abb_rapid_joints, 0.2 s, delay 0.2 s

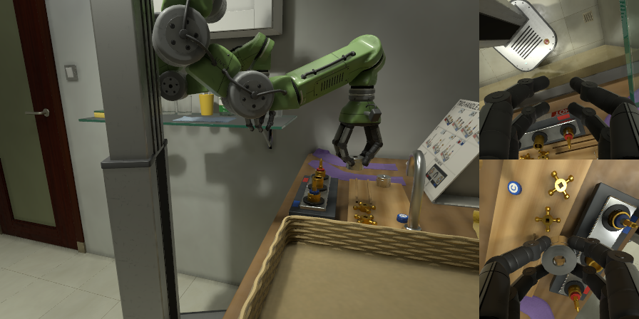R joints -13 -18 57 73 122 146 -44, 450 -112 143, 0 0 -100, -100 2 0, 19, tips 19 -17 146, 18 18 146, -18 19 146, -18 -18 146. L joints -10 -60 56 122 75 -165 -50, 244 170 190, 0 0 -100, 70 71 0, 24, tips 18 20 147, 18 -20 147, -18 -20 147, -18 20 147. Torso joints 838. Base. Camera 92 -827 345, 8 96 -26, 100 -8 -1
T_ROB_R: MoveAbsJ [-12.8,-17.8,56.6,73.0,121.7,145.9,-44.3], vmax, fine, tool0;
T_ROB_R: g_MoveTo 18.9;
T_ROB_R: Set_thumb [19.2,-16.7,146.0];
T_ROB_R: Set_index [18.4,18.1,146.0];
T_ROB_R: Set_middle [-18.4,18.6,145.9];
T_ROB_R: Set_ring [-18.4,-18.3,145.6];
T_ROB_L: MoveAbsJ [-9.9,-59.9,56.1,122.0,75.0,-164.9,-49.8], vmax, fine, tool0;
T_ROB_L: g_MoveTo 23.7;
T_ROB_L: Set_thumb [18.4,19.9,146.5];
T_ROB_L: Set_index [18.4,-19.7,146.9];
T_ROB_L: Set_middle [-18.4,-19.7,146.9];
T_ROB_L: Set_ring [-18.4,19.7,146.9];
Set_torso [837.7];
Set_base [0.0,0.0,0.0];

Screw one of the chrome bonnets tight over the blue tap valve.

T_ROB_R: MoveAbsJ [-13.0,-32.4,71.0,71.7,123.9,143.0,-90.1], vmax, fine, tool0;
T_ROB_R: g_MoveTo 4.4;
T_ROB_R: Set_thumb [17.4,-3.7,141.0];
T_ROB_R: Set_index [19.4,-0.9,138.9];
T_ROB_R: Set_middle [-17.4,0.5,138.9];
T_ROB_R: Set_ring [-17.4,-1.3,139.6];
T_ROB_L: MoveAbsJ [-9.9,-59.9,56.1,122.1,75.0,-164.9,-49.8], vmax, fine, tool0;
T_ROB_L: g_MoveTo 24.0;
T_ROB_L: Set_thumb [18.4,20.3,147.1];
T_ROB_L: Set_index [18.4,-20.0,147.0];
T_ROB_L: Set_middle [-18.4,-20.0,147.0];
T_ROB_L: Set_ring [-18.4,20.1,147.0];
Set_base [-0.2,0.0,0.0];
